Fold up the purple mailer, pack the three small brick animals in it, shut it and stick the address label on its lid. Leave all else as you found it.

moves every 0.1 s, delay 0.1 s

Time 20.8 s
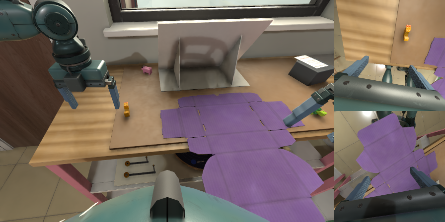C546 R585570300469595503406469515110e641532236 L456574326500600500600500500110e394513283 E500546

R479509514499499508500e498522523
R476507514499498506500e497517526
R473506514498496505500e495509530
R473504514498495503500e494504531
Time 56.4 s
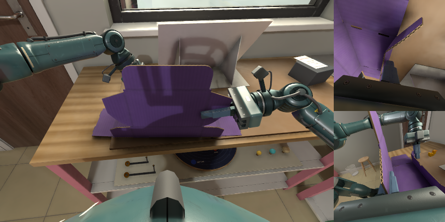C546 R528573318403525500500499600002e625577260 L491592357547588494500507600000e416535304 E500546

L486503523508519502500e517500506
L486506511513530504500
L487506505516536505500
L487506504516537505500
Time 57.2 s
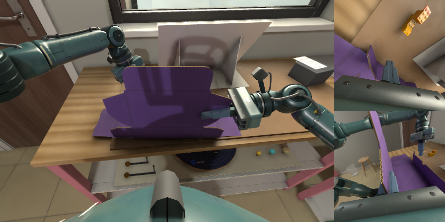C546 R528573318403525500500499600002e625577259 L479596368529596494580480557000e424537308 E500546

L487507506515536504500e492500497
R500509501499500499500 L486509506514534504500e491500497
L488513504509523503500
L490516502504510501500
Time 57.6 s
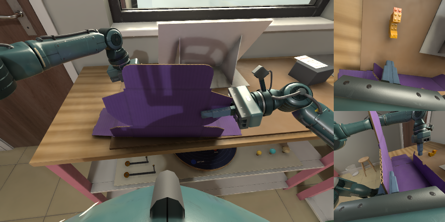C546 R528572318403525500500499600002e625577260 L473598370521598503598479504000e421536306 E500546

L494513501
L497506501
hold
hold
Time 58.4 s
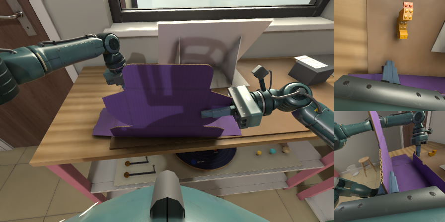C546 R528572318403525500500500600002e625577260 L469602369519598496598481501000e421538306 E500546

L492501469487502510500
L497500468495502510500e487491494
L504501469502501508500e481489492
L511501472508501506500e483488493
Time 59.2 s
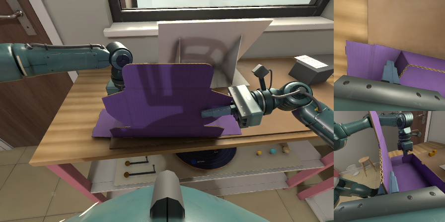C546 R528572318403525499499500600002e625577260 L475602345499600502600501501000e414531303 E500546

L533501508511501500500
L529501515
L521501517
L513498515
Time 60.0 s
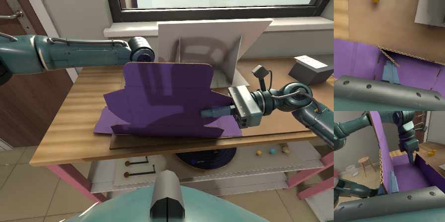C546 R528572318403525500500500600002e625577260 L489597350500599515600500500000e424529307 E500546

L474469487495501488500e458492479
L461486485492502481500
R499509501 L453497485491502476500
L452502483491502474500
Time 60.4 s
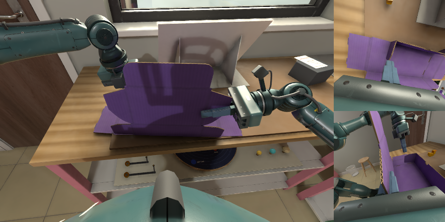C546 R528572318403525500500500600002e625577260 L475583344521597508598479499000e407526298 E500546

L457509479491501473500
L462516473491500473500
L469521468491499476500
L477523465492499479500
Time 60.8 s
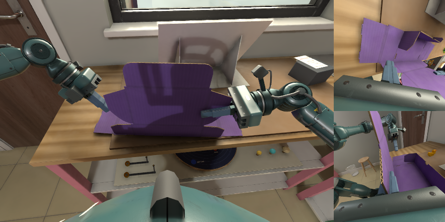C546 R528572318403525500500500600002e625577260 L457588333557582496582443504000e384538277 E500546

L493525461494499485500e484508465
L511525460496500492500
L531520474497500497500
L540516493
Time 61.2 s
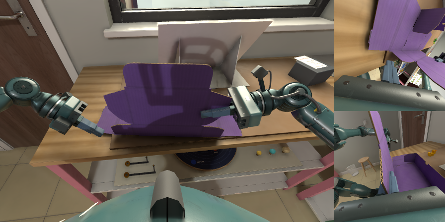C546 R528573318403525500500500600002e625577260 L455597318572569492570429509000e377543261 E500546

L526508514499500501500
L507502527498501503500
L502500532494501505500e518497533
L509500530489501507500e525497540
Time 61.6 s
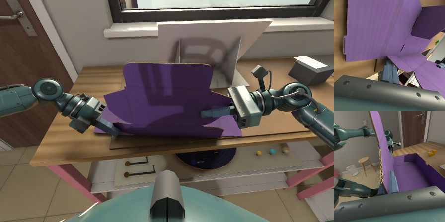C546 R528573318403525500500500600002e625577260 L466601323570570488571431512000e381546270 E500546

L516500526487502509500e532498544
L522500521486503510500
L524501514486506516500
L524501507488509522500
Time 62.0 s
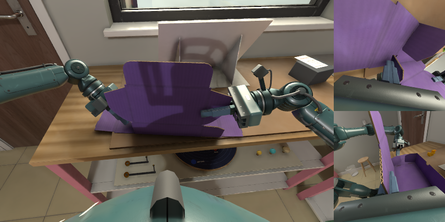C546 R528572318403525501501500600002e625577260 L473600333559575471581445521000e394544288 E500546

L524501502492511525500
L523501497495511525500e553482531
L523501491497511522500e546483521
L521501486499509518500
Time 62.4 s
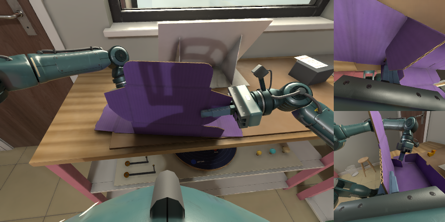C546 R528572318403525501501500600002e625577260 L484601333523586455597480511000e417539304 E500546

L516501485500505510500
L511501486500502503500
L505501492
hold
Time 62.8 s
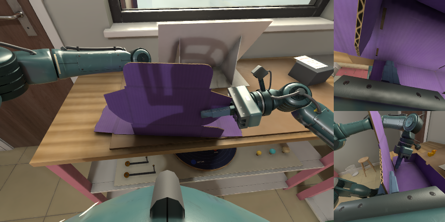C546 R528573318403525500500500600002e625577260 L490601327509588453600493504000e427536308 E500546

hold
L500489505
L499476511
L496464517501500499500e502480499
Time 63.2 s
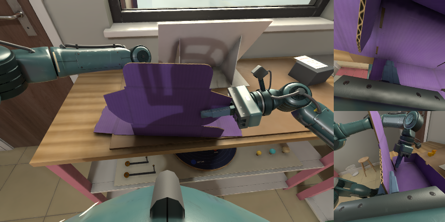C546 R528573318403525500500500600002e625577260 L490598328509588453600492504000e427535308 E500546

L489459520502499497500
L473473516506498492500
L457492510510497486500
R500509500500500500500 L447503507513495482500e431506464
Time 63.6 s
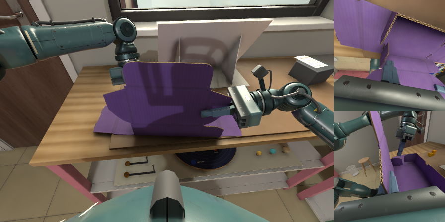C546 R528572318403524500500500600002e625577260 L484584334515589457599486505000e421528306 E500546

R502508500500500501500 L446505506513495481500e435509457
R503508501500500502500 L446505505513496481500
R504508501499500503500 L444506506514496481500
R505508501500500504500 L444505506514495481500
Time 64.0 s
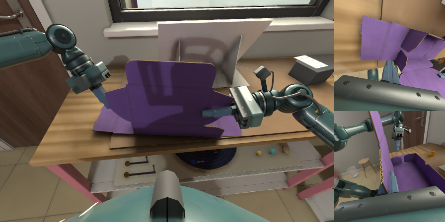C546 R529572318402522500500500600002e625578259 L457586337545587480589455506000e394533288 E500546

R506508501500500505500 L446506506513495482500e469513454
R506509501499500505500 L458518505510496486500e481510467
R505510501499500504500 L473530504507498491500e491514481
L488535503503499496500e498522493
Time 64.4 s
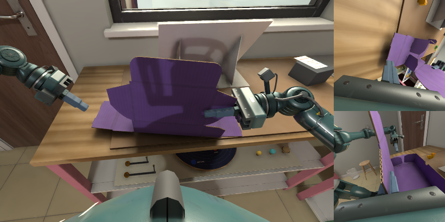C546 R531572318402518501500499600002e626579257 L438590339564577497577436502000e380539269 E500546

L498530502e501524497
L506520501500500500500e502516500
L511509501e502507502
L517502501
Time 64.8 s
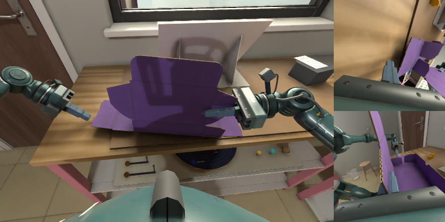C546 R531571318401517501500500600002e626579257 L435602339567574500574433501000e380548267 E500546

L521501502
R502511501 L522497501
R501511501499500499500 L520492501499500501520
R499511501499500497500 L519486499498500500500
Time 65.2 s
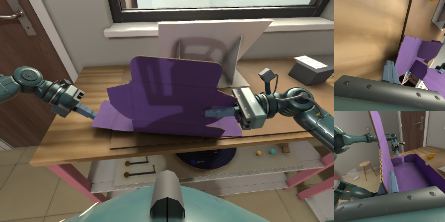C546 R531572318402517501501500600002e625579257 L444602339567574500574433500000e381549269 E500546

R498510501500499498500 L518483496495500500540
R497508501500499497500 L513486491489500503540
R495509501500500496500 L509490487484501505540
R496509501499500496500 L505494488485502506538
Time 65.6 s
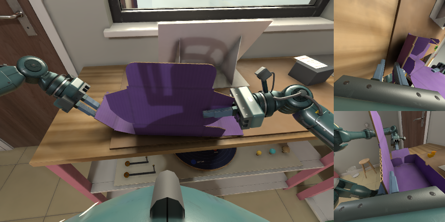C546 R529572318403522500500499600002e625578258 L450595336565576492576435508030e382547272 E500546

R497509501499500497500 L502496491490502507500
R496509500 L503500493494502504500
R496509500500500497500
hold
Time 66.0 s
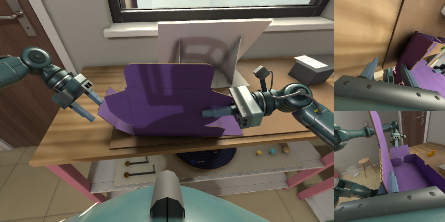C546 R529573319403523500500500600002e625577259 L450592334560578483580442514061e384545276 E500546

L503505497498501501500
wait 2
R496509501 L507503499497503502500
R496509503 L512500500494504504500
R496509504 L518495496487505509500e519493526
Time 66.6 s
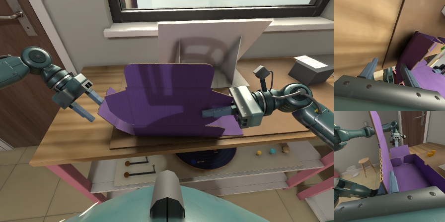C546 R529573319403523500500500600002e625577259 L450592334560578483580442515063e385545277 E500546

R496509505 L521491491481506514500e527489534
L520484491480508517500e534485538
L518483492480509517500
L518485494480510516500
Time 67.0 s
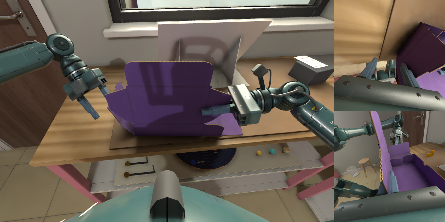C546 R529572320403523500500500600002e624578261 L459587331543580459590461518063e395541290 E500546

L519488495482510515500
Re499500500 L521492498488511514500e546486526
L522496502494511513500e545478521
Re501498501 L523502503498510511500e542482516
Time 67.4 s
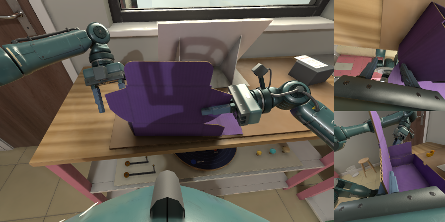C546 R529572320403523500500500600002e624578261 L467581329517574435599487511063e414536303 E500546

L522507503500508509500e536492512
L523511502500505505500
L523515501500501501495
L516518501
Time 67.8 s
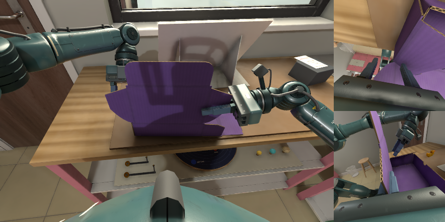C546 R529572321403523500500500600002e625577261 L477583330499574433600501499063e430532309 E500546

L508519501500500499477
L503520501500500499500
L501520501500499499477
L498517501
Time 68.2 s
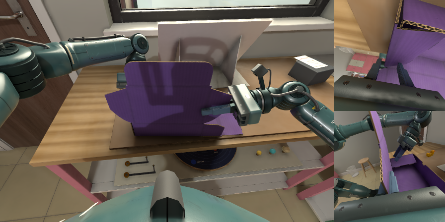C546 R529572320403523500500500600002e625577261 L482589330499574433600500498044e434536310 E500546

L495512501
L495509501500500500497
hold
hold
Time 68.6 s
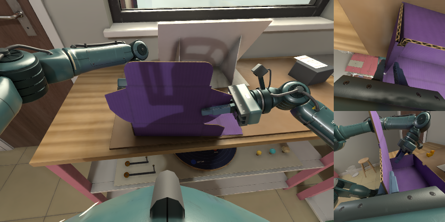C546 R529572320403523500500500600002e625577261 L481594330500574433600500499023e434539310 E500546

hold
L500507501501500505513
L502511501501500510517
L500509501500500512500e519499504
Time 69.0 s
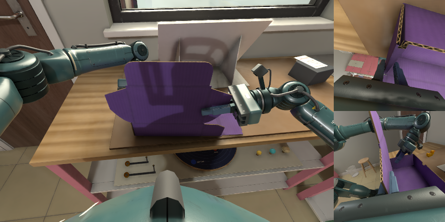C546 R529572320403523500500500600002e625577261 L481595330498574433600502499026e435539310 E500546

L497505501500500511492
L496502501500500507500
L497502501500500502476
L498501501500500497500
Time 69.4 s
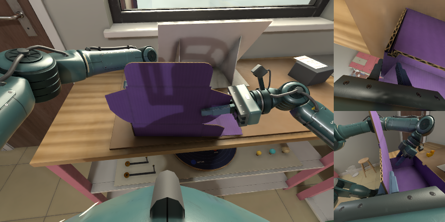C546 R529573320403524500500500600002e625577261 L481597330486573433598517499032e441539311 E500546

L497501500500500495490
L498501500500501495490
L498501500500501495491
L498501499500501493492
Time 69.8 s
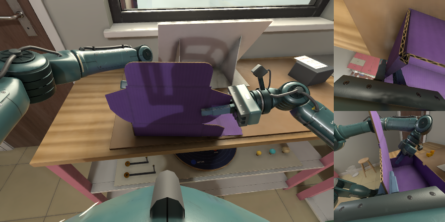C546 R529573320403524500500500600002e625577261 L480597330493574433600510499016e437539311 E500546

L499501499500501493496
L499505499500501496500
L500510500
L500514500
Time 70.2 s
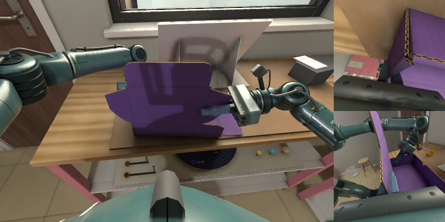C546 R529573320403524500500500600002e625577261 L480597330500574433600500499009e433540310 E500546

L499518500
L499520500499500500500
L499520499
L499520499
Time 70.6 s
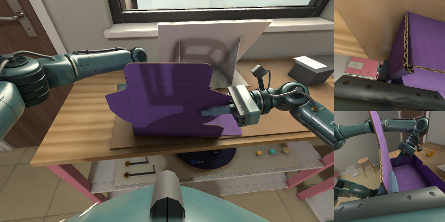C546 R529573321403524500500500600002e625577261 L480600331499575434600500499010e434542310 E500546

L499518499
L499517499
hold
hold
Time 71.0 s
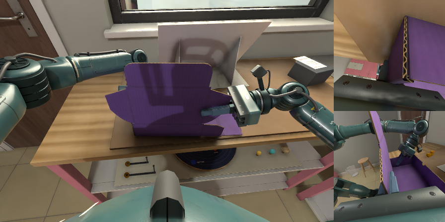C546 R529573321403524500500499600002e624577262 L480601331499576435600500499010e434542311 E500546

hold
hold
L499518498e505507501
L499520498
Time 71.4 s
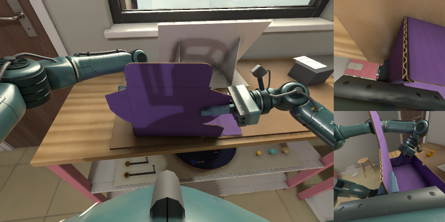C546 R529573321403524500500499600002e624577262 L480601331499576435600500499009e434542311 E500546

L499521498
hold
hold
L499519497
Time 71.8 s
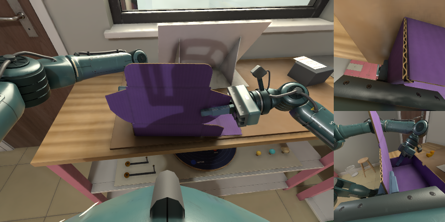C546 R529573321403524501500499600002e624577262 L480602332499577436600500499009e434542311 E500546

L499514497
L499510497495500500495
L499506497
L499503497
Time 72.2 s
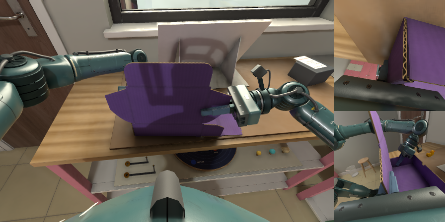C546 R529573321403524500500500600002e625577261 L480602331499577436600500499009e433541310 E500546

L500502497
hold
hold
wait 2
R500505500500501498530 L500504497
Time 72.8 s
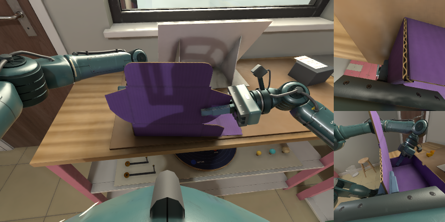C546 R529573320403524500500500600002e625577261 L480602331499577436600500499009e433541310 E500546

R501502501 L500505497
R501497501
R502498500
R510498500
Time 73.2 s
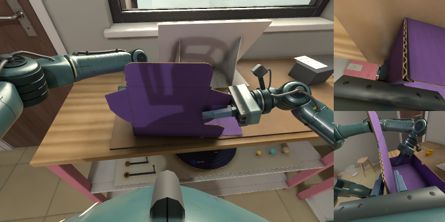C546 R529573321403525501501500600031e625576261 L480602331499577436600500499009e433541310 E500546

R520497500 L499505497495500500500
R531495500
R539494499
R542493499499501500500
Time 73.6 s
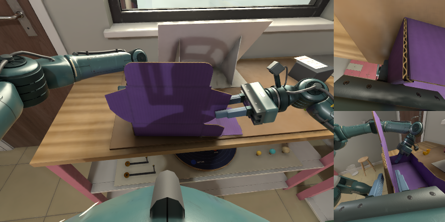C546 R540571320403526501501500600032e629573257 L480602331499577436600500499009e433541310 E500546

R540494499497502499468
R532500500491505497500
R524506499483508495500
R517511498476511494500
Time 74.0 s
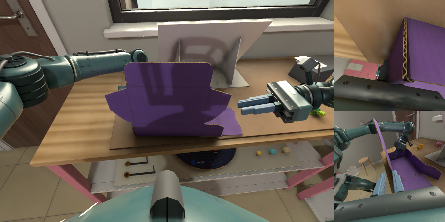C546 R554569320404528504505506600019e635565249 L480602331499577436600500499009e433541310 E500546

R512515498472514493500
R511516497472515492500
R511517497471515491500
R510517497471514492500
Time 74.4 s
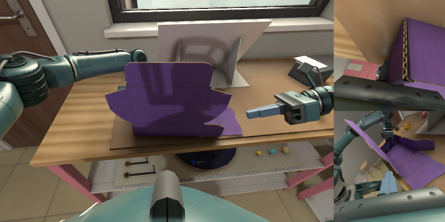C546 R561576318410542509530546584000e639554244 L480602331499577436600500499009e433541310 E500546

R509517497471514492500
R505520496471515492500
R499523496471515491500
R493526496471515491500
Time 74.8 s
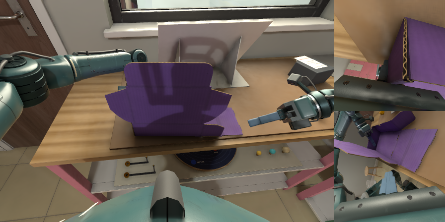C546 R564584317418556506552571549000e639551244 L480602331499577436600500499009e433541310 E500546

R489527496471515492500
R487527496471514492500
R482527498473514493500
R469522502481510495500
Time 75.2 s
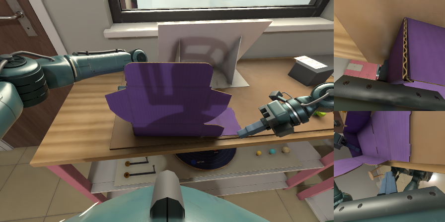C546 R559595315426567495566575504000e637557250 L480602331499577436600500499009e433541310 E500546

R460516507490505497500
R473508518496502498500
R493503528498501497500
R498500531494499495500
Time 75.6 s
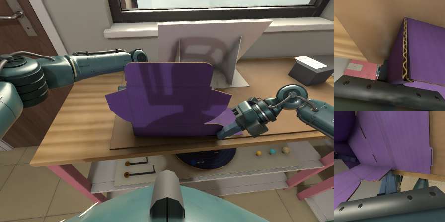C546 R547601320428569491570571489000e630568262 L480602331499577436600500499009e433541310 E500546

R492500530489498493500
R484500526486498492500
R478500520486498491500
R476500514486495485500
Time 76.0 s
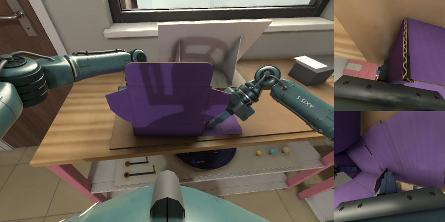C546 R542601332437574476577560480000e618570279 L480602331500577436600500500009e433541310 E500546

R476500508488492479500
R475500502491489476500
R476500497494488476500e458474535
R477500491497489478500e466470527
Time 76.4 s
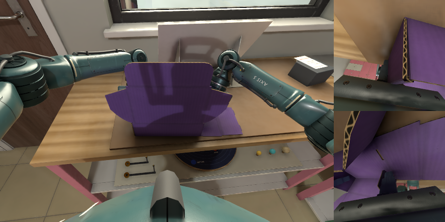C546 R531601334467584457594529484000e599565297 L480602331500577436600500499009e433541310 E500546

R478500487499491482500e473472519
R483500485500495490500e486481510
R489500487e499492502
R495500492e501500500
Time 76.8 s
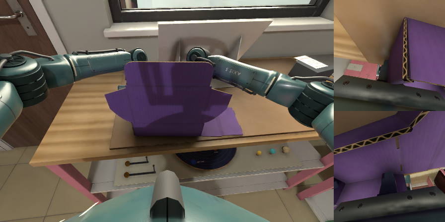C546 R523600328491588454600507494000e587554306 L480601331499577436600500499009e433541310 E500546

Re500502500
hold
hold
R499488505e499486503
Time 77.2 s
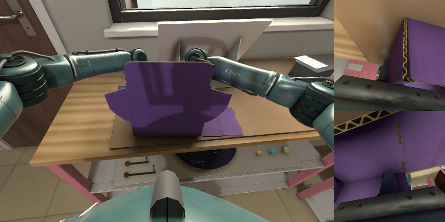C546 R523600326490588454600508494000e588553306 L480601331499577436600500499009e433541310 E500546

R500474510e496476506
R502461518502500501500e496465506
R507457526505500501500e497464504
R517470540514501503500
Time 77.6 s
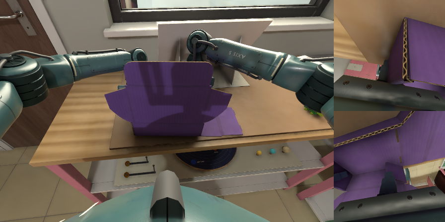C546 R523587332490589456599509494000e587544308 L480601331499577436600500499009e433541310 E500546

R528488552523501505500
R534498558528502506500
R534501559528502505500
R528513555521501504500
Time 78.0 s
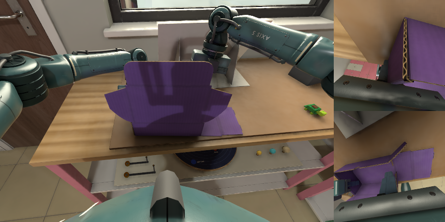C546 R535582355482598488598518497000e593536306 L480601331499577436600500499009e433541310 E500546

R521529547512500502500
R512546528
R506553509500500499500
R508538490489500497500
